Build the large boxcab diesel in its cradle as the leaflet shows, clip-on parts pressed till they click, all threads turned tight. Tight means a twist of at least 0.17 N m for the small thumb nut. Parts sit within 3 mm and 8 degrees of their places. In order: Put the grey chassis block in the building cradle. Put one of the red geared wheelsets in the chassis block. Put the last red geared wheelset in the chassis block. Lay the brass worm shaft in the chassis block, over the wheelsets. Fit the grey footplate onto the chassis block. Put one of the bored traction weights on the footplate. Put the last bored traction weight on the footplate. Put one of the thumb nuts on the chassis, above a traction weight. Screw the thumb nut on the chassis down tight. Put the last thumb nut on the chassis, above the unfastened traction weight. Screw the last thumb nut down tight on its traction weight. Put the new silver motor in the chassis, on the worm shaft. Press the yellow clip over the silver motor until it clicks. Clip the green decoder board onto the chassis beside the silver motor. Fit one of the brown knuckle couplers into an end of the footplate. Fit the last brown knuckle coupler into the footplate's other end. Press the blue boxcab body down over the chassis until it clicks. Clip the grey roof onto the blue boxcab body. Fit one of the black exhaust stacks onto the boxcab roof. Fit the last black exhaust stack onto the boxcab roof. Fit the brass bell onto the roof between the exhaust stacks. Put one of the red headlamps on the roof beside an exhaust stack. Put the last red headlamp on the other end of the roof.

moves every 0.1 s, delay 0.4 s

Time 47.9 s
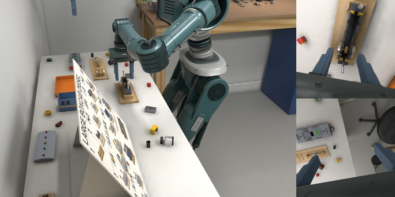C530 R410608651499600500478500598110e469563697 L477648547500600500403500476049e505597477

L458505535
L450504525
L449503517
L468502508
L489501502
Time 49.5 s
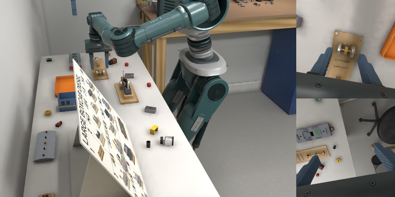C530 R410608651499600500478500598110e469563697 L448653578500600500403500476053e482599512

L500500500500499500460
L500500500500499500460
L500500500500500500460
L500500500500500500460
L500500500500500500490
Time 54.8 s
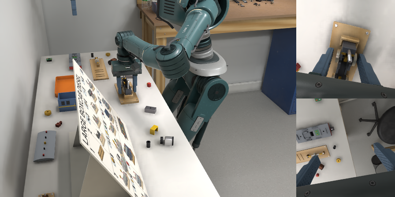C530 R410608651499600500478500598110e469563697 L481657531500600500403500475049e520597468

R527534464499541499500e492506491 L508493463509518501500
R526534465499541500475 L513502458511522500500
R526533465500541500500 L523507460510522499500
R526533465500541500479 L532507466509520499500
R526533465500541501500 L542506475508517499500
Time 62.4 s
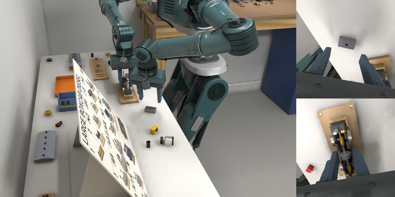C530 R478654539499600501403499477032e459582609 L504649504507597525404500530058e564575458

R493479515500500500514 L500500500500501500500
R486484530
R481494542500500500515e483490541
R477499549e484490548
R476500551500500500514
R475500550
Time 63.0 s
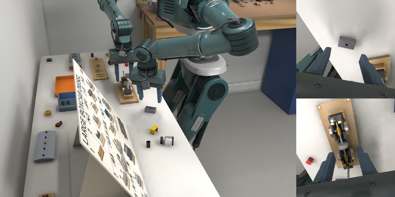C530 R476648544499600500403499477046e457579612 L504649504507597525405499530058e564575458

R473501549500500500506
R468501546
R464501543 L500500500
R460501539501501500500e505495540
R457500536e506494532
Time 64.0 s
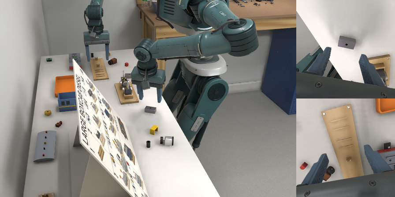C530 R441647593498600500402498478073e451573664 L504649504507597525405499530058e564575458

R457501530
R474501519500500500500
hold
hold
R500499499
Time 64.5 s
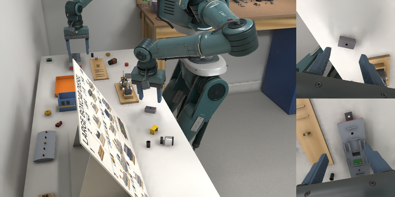C530 R416648612499600500402499478073e454574674 L504649504507597525405500530058e564575458

R500502500
R500514500e499503497
R500526500500501500500e498508494
R500526499
R500520499500500500500
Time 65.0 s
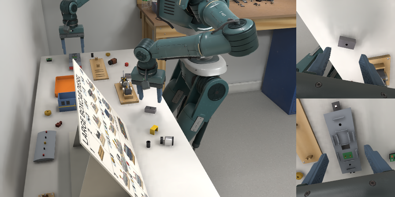C530 R412648615499600500402499478073e454575675 L504649504507597525405500530058e564575458

R500511501
hold
hold
R500500499500500500460
R500500499500500500460
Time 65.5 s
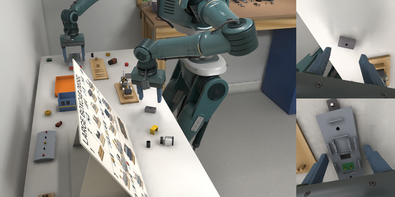C530 R412659615499600500402499479073e453579672 L504649504507597525405500530058e564575458

R500500500500500500460
R500500500500500500460
R500500500500500500490
R500500500500500500490
R501500500500500500490
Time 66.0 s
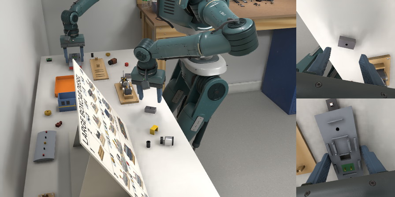C530 R412659614499600500402499478057e453579672 L504649504507597525405500530058e564575458

hold
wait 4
R500488500
R500475499
R503467496
R507466490
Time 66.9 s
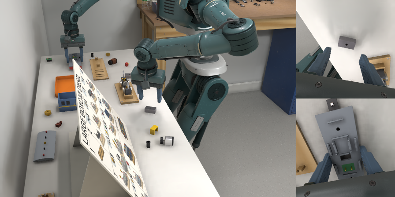C530 R412659615499600500402499479055e453579672 L504649504507597525405500530058e564575458

R515474478e496486493
R524484466e495489485
R529492459e493494478
R531495457e492497472
R531496457
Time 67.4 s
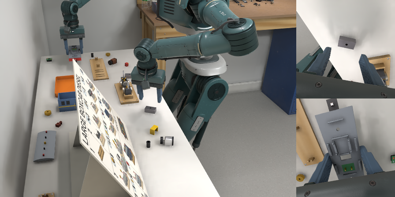C530 R413646612499600500402499479055e454574674 L504649504507597525405500530058e564575458

R531496457500499500500
R530496457
R531496457
R531496457e499496462
R530496457
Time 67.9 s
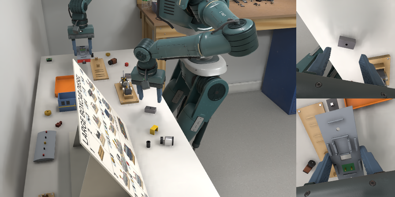C530 R429641591499600500402499479055e450571661 L504649504507597525405500530058e564575458

R530496457
R531496457
R531497457
R530496456e512498456
R530496456499499501500
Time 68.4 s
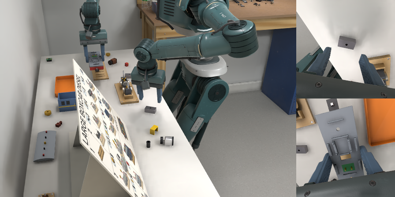C530 R446639567499600500403499478055e449570640 L504649504507597525405500530058e564576458

R529497460
R518498476
hold
hold
R499500501
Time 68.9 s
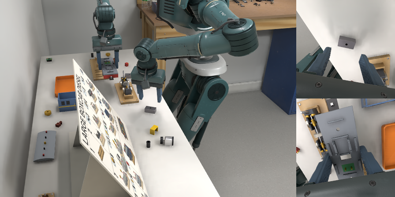C530 R463637542498600500403498477055e455570616 L504649504507597524405500530058e564575458

R502500500
R514501503
R525503506
R525506507
R519510505
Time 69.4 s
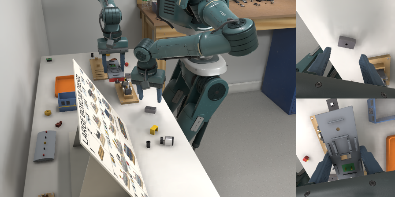C530 R468636536498600499403498477055e457571610 L504649504507597525405500530058e564575458

R510515502e501505498
R503517501500500499500e501506498
R500514500
R499509500
R500504500
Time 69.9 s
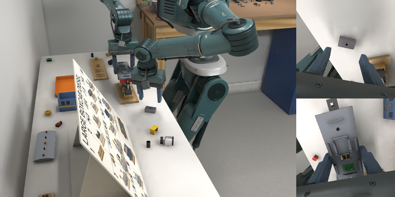C530 R478639538498600499403498477055e457572610 L504649504507597525405500530058e564575458

hold
hold
R500508500
R500516500
R500516500
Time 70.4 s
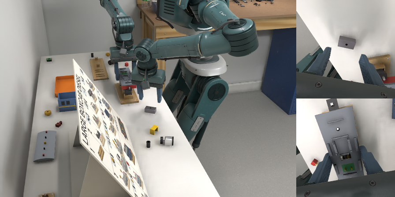C530 R479646539499600499403499477055e458575609 L504649504507597525405500530058e564575458

R500512500
R500506500
R500502500
hold
hold
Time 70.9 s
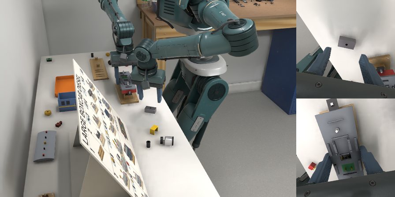C530 R479651539499600499403499477055e458578609 L504649504507597525405500530058e564575458

R500501500500500500514
hold
hold
hold
hold
hold
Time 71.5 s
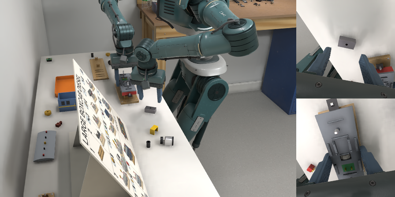C530 R479652539499600499403499477057e458579608 L504649504507597525405500530058e564575458

R500484500
R500468501
R500463507500501500500
R500468516500503500496e493479514
R501482530501505500500e489484525
R502497542500507500497e487491534
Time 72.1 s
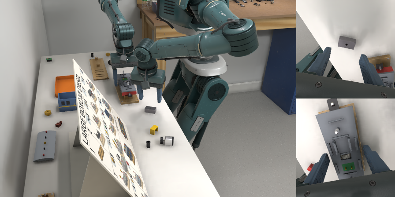C530 R479650538499600499403499477069e458577609 L504649504507597525405500530058e564575458

R502508547500508500500
R502513548501508499497
R502515545501507499500
R502517541500507499500
R501522532500506500500
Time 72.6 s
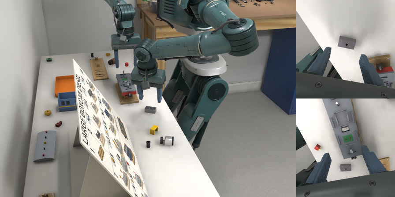C530 R479637551498600499401498484062e453568620 L504649504507597525405500530058e564575458

R501524521 L500500500
R501515510501501500500
hold
hold
hold
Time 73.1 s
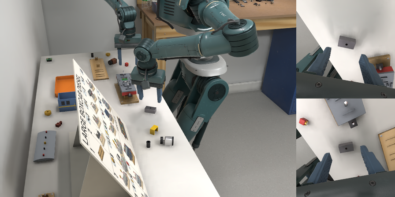C530 R480646574499600499400499498059e449572640 L504649504507597525405499530058e564575458

R500514499500501500500
R500527499
R500527500e501514496
R500519500e501509497
R500510500e501506498
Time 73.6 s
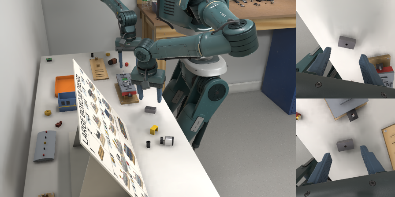C530 R480651577499600500400499499059e449574641 L504649504507597525405500530058e564576458

Re500501500
hold
R500500500500501500460
R500500500500501500460
R500500500500500500460
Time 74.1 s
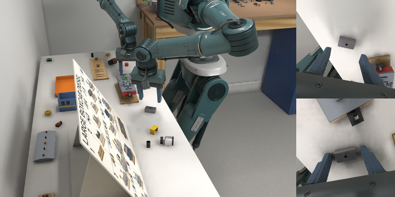C530 R480662576499600500400499500059e449580639 L504649504507597525405500530058e564575458

R500500500500500500460
R500500500500500500490
R500500500500500500490
R500500500500500500490
hold
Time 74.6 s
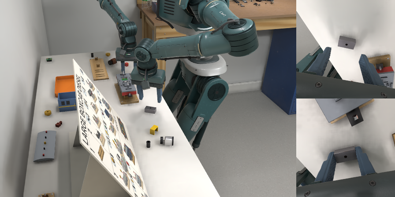C530 R480662576499600500400499500040e449580639 L504649504507597525405500530058e564575458

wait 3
R500488500
R500476499
R499468497500499500500
R498464493500498500500
R496466480500495500500
R494471466501491500500
R493476459501489500500
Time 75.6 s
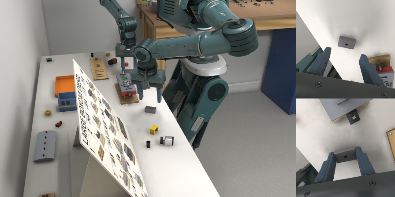C530 R480655576499600500400499500039e449577640 L504649504507597525405500530058e564575458

R492481458500489500500e507492467
R493494465499490500500e507498472
R495506475499493500500e506503479
R498508487499496500500e503504490
Re501501497
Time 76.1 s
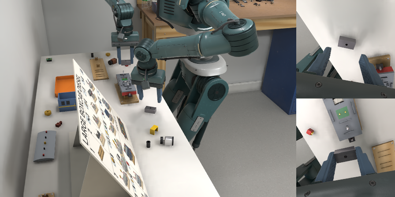C530 R477638561499600501401499486039e450569631 L504649504507597525405500530058e564575458

hold
hold
R500502500500501500500
R500505500
R500507501
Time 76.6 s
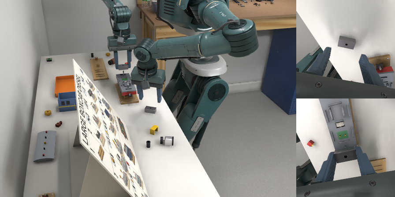C530 R476639551499600500403499477039e453569621 L504649504507597525405500530058e564575458

R500507500
R500504500
hold
hold
R500507500
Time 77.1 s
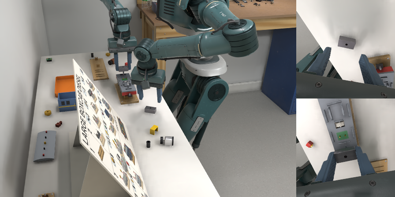C530 R476642552499600500403499477039e453570621 L504649504507597525405500530058e564575458

R500514500
R500514500
R500510500
R500505500
hold
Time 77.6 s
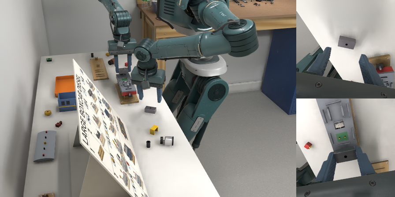C530 R476645552499600500403499477039e453572621 L504649504507597525405500530058e564575458

hold
R500501500500500500512
hold
hold
hold
hold
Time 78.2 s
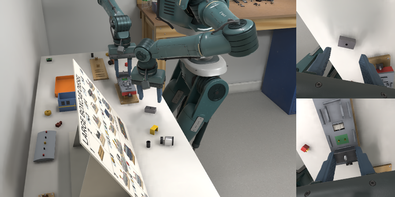C530 R475648552499600500403499477039e453574621 L504649504507597525405500530058e564575458

hold
R498489507500501500500 L500514500
R495480516500503500497 L500527500501499500500
R490487531500505500500 L500526500
R486498546500507500500 L500519500500500500460
R485504554500508500500e493494553 L500510501499500500460
R484505556501509500500 L499503500500500500460
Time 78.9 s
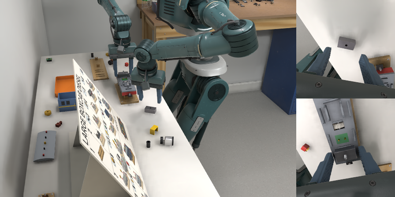C530 R475646553499600500402499478051e452573622 L504652504507597525405500530058e563576457

R484505555501509500500 L500500499500500500460
R484506555501509499497 L500500500500500500490
R484506555500509500500 L500500500500500500490
R484506556500508500500 L500500500500500500490
R484505555501508500500e522499556
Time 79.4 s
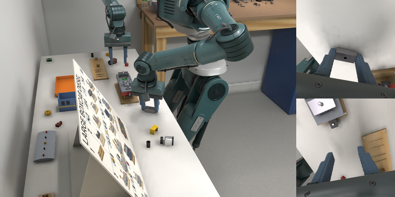C530 R468644577498600499400498491048e449569647 L503660504507596525404500530040e560578457

R484505555501509500500e526496551
R484505555500509500500
R484505555500509500496
R484506555501509500500
R484505551501508500500
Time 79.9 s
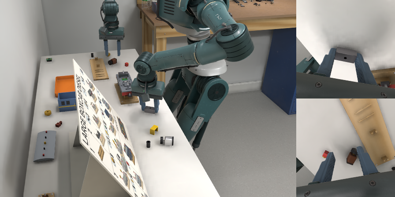C530 R459647608499600500400499508045e457570680 L503660504507596525404500530039e561579457

R491503531
R497501510
hold
hold
hold
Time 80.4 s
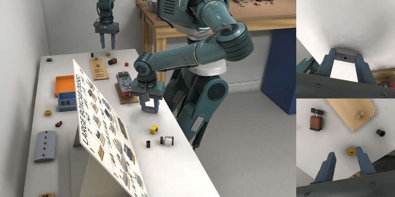C530 R450650639499600500403499525041e476571705 L503660504507596525404500530039e560578457

hold
R500500501500501500500 L500487500
L499474500500499500500
R500500501 L496465504500497500500
L491462510500494500500
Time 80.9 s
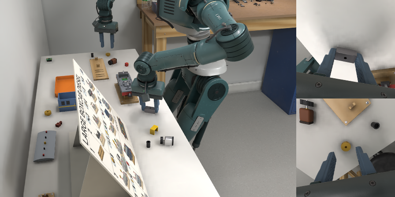C530 R449650641499600500403499525041e478571706 L503660504507596525404500530039e560578457

L480466521500486500500
L471473531500479500500
L466478536500476500500
L466483536500476500500e456513501
L471495530500479500500
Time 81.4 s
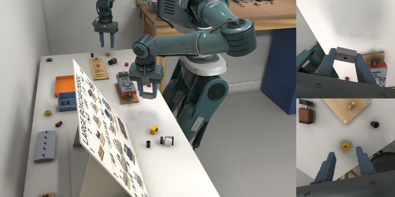C530 R449650641499600500403499526041e478571707 L501644507505597525402499522039e563575457

L479506522500484500500
R500500500 L489507512500491500500
L497503503
hold
hold
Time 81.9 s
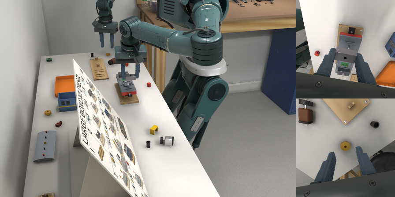C530 R449651642499600500403499526041e478572707 L484637524495597525402500481039e542582458

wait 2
L500502500
L500505499
L500507499500501500500
L500507500
hold
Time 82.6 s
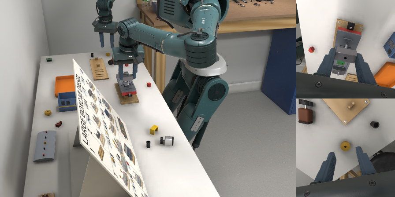C530 R449651642499600500403499526041e478572707 L482638526494597525403500476039e538585459

hold
L500500500
hold
L500501500
L500507500
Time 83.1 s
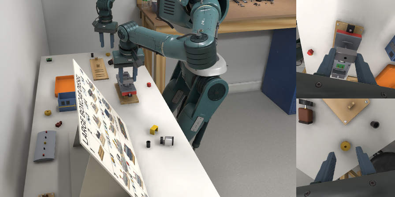C530 R449651642499600500403499526041e478572707 L482641526494597525403500477039e538586459

L500513500
L500513500
L500510500
L500505500
hold
L500501500
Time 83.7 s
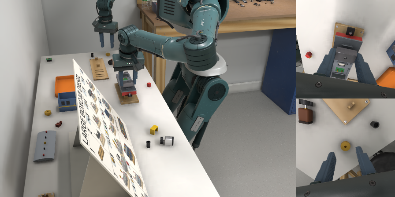C530 R449651641499600500403499526041e478572707 L482645526494597525403500477039e538587459

hold
L500501500500500500512
hold
hold
hold
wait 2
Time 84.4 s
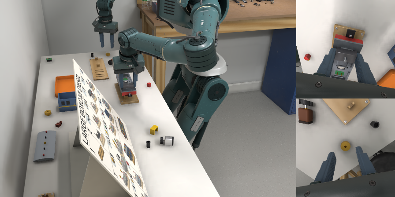C530 R449651642499600500403499526041e478572707 L482647526494597525403500477041e538587459

L500486500
L497472499500501500500
L485473495499505500500
L471483490498511500497
L461494486497515499500
L454503483496518500497e464502512
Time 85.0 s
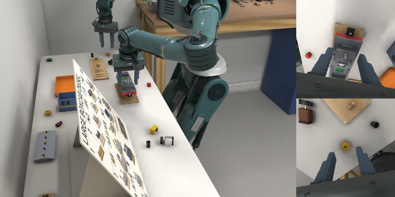C530 R449651641499600500403499526041e478572707 L482643526494597525403500477051e538587459

L452508483496519500500
L451509482495518501500
L451509482495518502500
L451509482496519502497
L451510482496519502500
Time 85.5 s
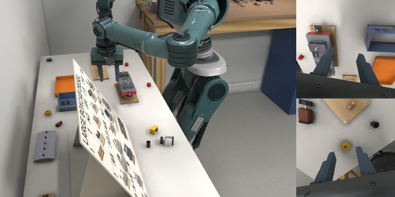C530 R449651642499600500403499526041e478572707 L463637519500598521400500503047e525586463

L451510481495520502500
L450511480495522503500
L451512480495524504500
L456514480494527505500
L460514480494531506500
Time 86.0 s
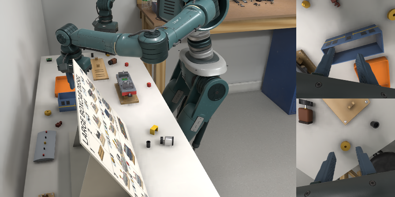C530 R449651642499600500403499526041e478572707 L436642509505599513407499538044e505588474

L471512485495525505500
L487506492497512503500
L497502497
hold
hold
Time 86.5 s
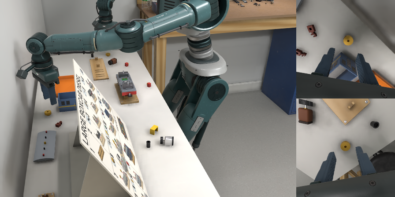C530 R449651642499600500403499526041e478572707 L412649499501600503437499578044e487587494

hold
L499514499
L499527499
L500528500
L500520500
L500510500
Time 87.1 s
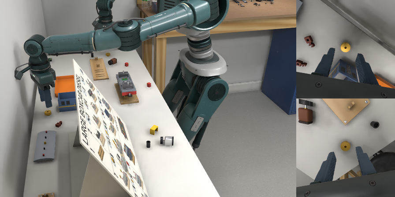C530 R449651642499600500403499526041e478572707 L410650498499600501442499581044e485587497

hold
hold
L500500500500500500460
L500500500500500500460
L500500500500500500460
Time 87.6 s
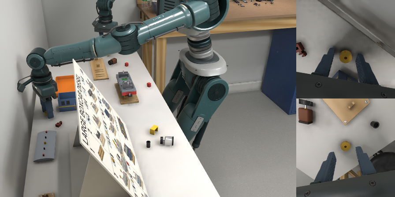C530 R449651642499600500403499526041e478572707 L410661498499600501442499581044e484592502

L500500500500500500467
hold
hold
hold
hold
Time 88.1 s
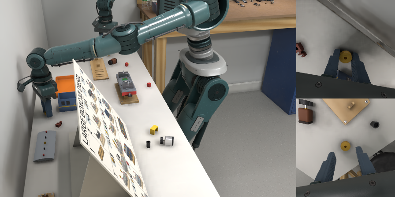C530 R449651642499600500403499526041e478572707 L410661498499600501442499581023e484592503

R500500500500499500500 L500488500
L502477499500497500500
L512475495500484500500
L523479490500470500500
L531484486501460500500
L536489486501454500500
L537492489501451499500
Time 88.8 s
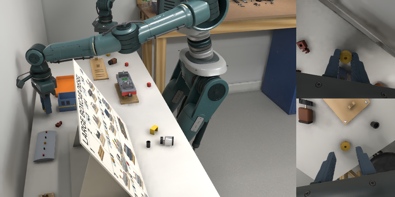C530 R449651642499600500403499525041e478572707 L410656497499600501440499580022e485590499

L536492494501451499500
L535493500500451499500
L533493505500451500500
L531492511500450500500
L531492516500450499500
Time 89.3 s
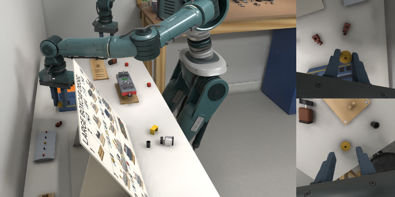C530 R449651641499600500403499525041e478572707 L427648491499600501401499517022e501588477

L529492520500451499500
L528492522500451500500
L529493524501450500500
L529492524501450500500e512498494
L528492524500451499500e509497495
